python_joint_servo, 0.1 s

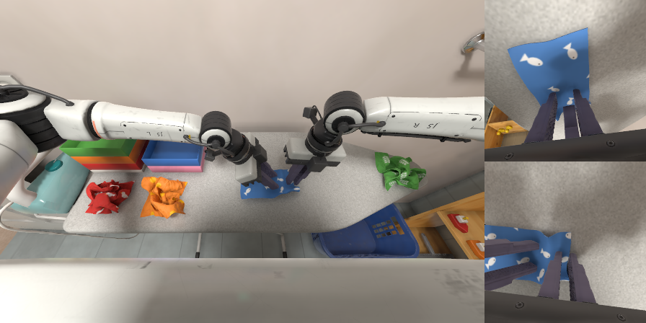R joints 92 48 -103 119 -93 74 -109, 386 -158 895, 0 10 -100, 0 -100 -10, 14. L joints 83 23 -101 107 -97 44 -6, 384 -95 899, 1 -58 -82, 100 0 1, 30. Torso joints 385. Base. Head 0 55. Camera 142 0 1343, 57 0 -82, 0 -100 0
right.servo_j([1.599, 0.830, -1.800, 2.075, -1.628, 1.284, -1.896])
right.gripper.move(0.014)
left.servo_j([1.455, 0.402, -1.763, 1.869, -1.689, 0.766, -0.107])
left.gripper.move(0.030)
torso.move(0.385)
base.move(0.000, 0.000, 0.000)
head.move(0.001, 0.959)

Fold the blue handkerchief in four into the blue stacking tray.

right.servo_j([1.597, 0.830, -1.802, 2.074, -1.630, 1.282, -1.897])
right.gripper.move(0.026)
left.servo_j([1.454, 0.401, -1.764, 1.867, -1.690, 0.765, -0.108])
head.move(-0.001, 0.958)
